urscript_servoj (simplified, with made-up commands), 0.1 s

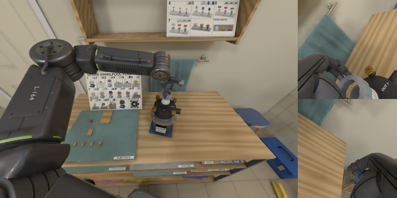R joints 28 104 -4 120 96 -72 30, 419 -385 383, 0 0 -100, 100 0 0, 81, tips 13 -10 103, 18 89 104, 3 90 105, -11 90 102, -24 88 86. L joints 114 33 -105 108 74 -68 70, 538 58 301, 0 1 -100, -98 17 0, 52, tips 13 -7 105, 20 -71 105, 5 -72 105, -9 -36 47, -18 -35 43. Torso joints 720. Base. Head 18 42. Camera 133 24 617, 71 23 -67, 31 -95 0
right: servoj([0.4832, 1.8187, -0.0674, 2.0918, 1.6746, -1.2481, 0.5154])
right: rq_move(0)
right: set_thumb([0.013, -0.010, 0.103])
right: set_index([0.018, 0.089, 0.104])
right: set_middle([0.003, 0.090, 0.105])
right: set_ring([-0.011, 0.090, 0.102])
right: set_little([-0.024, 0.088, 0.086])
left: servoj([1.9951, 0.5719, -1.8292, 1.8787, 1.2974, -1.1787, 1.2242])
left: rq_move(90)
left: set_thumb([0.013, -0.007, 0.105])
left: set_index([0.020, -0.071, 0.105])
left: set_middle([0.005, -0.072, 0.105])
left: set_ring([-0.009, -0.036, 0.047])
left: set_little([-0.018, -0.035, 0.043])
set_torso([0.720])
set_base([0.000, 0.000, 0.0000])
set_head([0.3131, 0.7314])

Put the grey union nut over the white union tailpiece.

left: servoj([1.9903, 0.5735, -1.8312, 1.8824, 1.2908, -1.1747, 1.2276])
left: rq_move(136)
left: set_thumb([0.014, -0.023, 0.103])
left: set_index([0.019, -0.063, 0.105])
left: set_middle([0.005, -0.064, 0.104])
